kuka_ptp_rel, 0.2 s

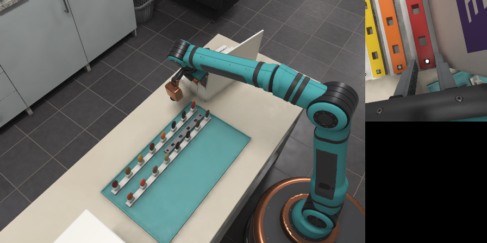R joints -12 14 88 -25 92 -74, 748 45 116, -14 -46 -88, -99 7 13, 29. Base. Camera 150 753 1096, 42 -41 -81, -70 -72 0

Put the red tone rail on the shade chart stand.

PTP_REL {A1 -0.47, A2 0.28, A3 -1.62, A4 0.08, A5 1.41, A6 -0.15}
GRIP(28.6)
